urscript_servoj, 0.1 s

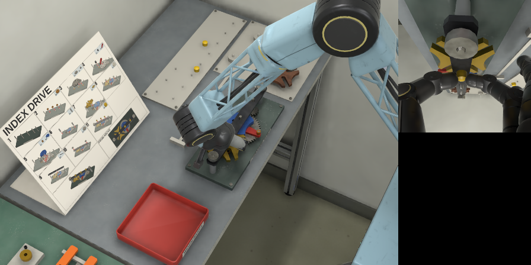R joints -12 33 6 115 -48 56 53, 625 5 72, 1 -60 -80, 100 1 1, 10, tips 0 -22 157, 30 95 176, 0 11 161, -30 100 175. Torso joints 497. Base. Camera 154 940 1371, 32 -54 -78, -86 -51 0
servoj([-0.2144, 0.5681, 0.0977, 2.0127, -0.8426, 0.9701, 0.9268])
rq_move(238)
set_thumb([0.000, -0.022, 0.157])
set_index([0.030, 0.095, 0.176])
set_middle([0.000, 0.011, 0.161])
set_ring([-0.030, 0.100, 0.175])
set_torso([0.497])
set_base([0.000, 0.000, 0.0000])

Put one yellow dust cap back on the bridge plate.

servoj([-0.2147, 0.5672, 0.0974, 2.0135, -0.8421, 0.9697, 0.9271])
rq_move(236)
set_thumb([0.000, -0.023, 0.157])
set_index([0.030, 0.094, 0.176])
set_middle([0.000, 0.012, 0.161])
set_ring([-0.030, 0.099, 0.175])
